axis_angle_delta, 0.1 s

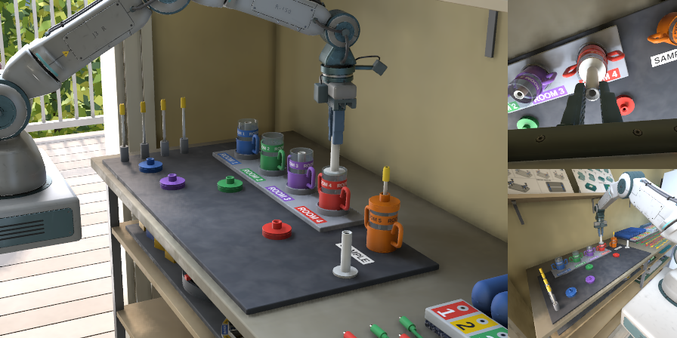R 701 -157 190, 1 0 -100, -23 -97 0, 16. Base. Camera -118 -1502 656, 40 86 -33, 91 -42 0

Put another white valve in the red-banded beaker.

position: 0.0 0.0 -1.8; rotation: 0.28 -0.94 0.19 0.1; gripper: 1.0
base: 0.0 0.0 0.0
